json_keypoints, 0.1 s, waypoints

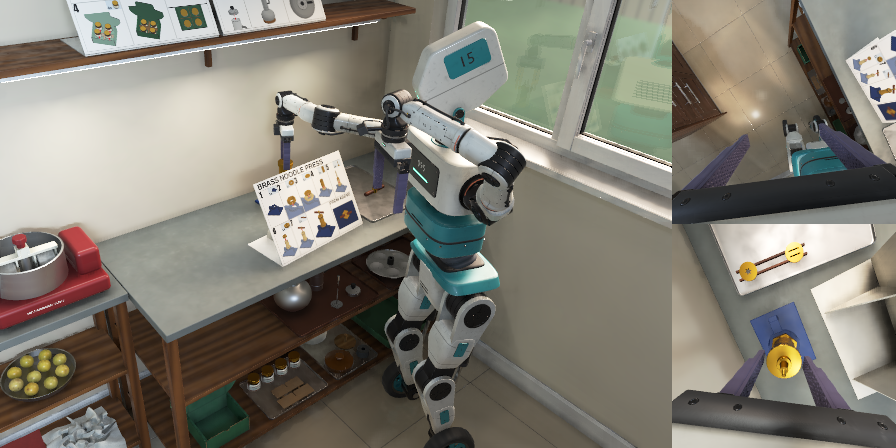R 401 -633 180, 0 0 -100, 13 99 0, 70. L 333 167 452, 0 0 -100, 0 -100 0, 128. Base. Camera 956 1436 1222, -30 -80 -52, -94 33 5
{"right": {"points": [400.8, -632.8, 300.4, 395.0, -677.7, 180.5, 406.5, -588.3, 180.4]}, "left": {"points": [333.2, 167.4, 571.8, 333.1, 93.2, 452.0, 333.0, 241.2, 451.7]}, "base": [0.0, 0.0, 0.000]}

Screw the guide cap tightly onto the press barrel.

{"right": {"points": [399.9, -632.8, 300.1, 406.8, -677.5, 180.2, 393.0, -588.5, 180.1]}, "left": {"points": [332.6, 167.9, 571.9, 332.6, 93.7, 452.0, 332.5, 241.7, 451.8]}, "base": [0.3, 0.0, 0.000]}
